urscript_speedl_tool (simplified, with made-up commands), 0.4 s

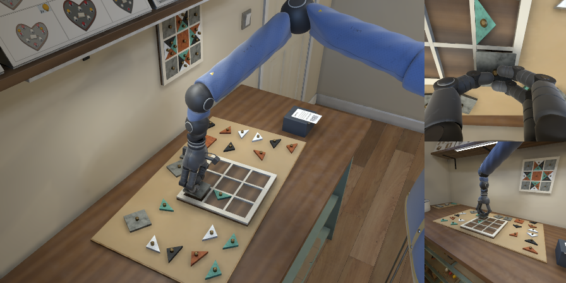R -67 949 1049, -6 100 -2, -47 -4 -88, 0, tips 0 -14 159, 15 13 161, -15 4 157. Base. Camera 1004, 0 58 81, 100 1 0

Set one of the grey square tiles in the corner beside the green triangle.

speedl(in_tool([-0.001, -0.001, 0.020, 0.00, 0.00, 0.00]), a=5)
rq_move(255)
set_thumb([0.000, 0.000, 0.000])
set_index([0.000, 0.000, 0.000])
set_middle([0.000, 0.000, 0.000])
set_base([0.000, 0.000, 0.000])
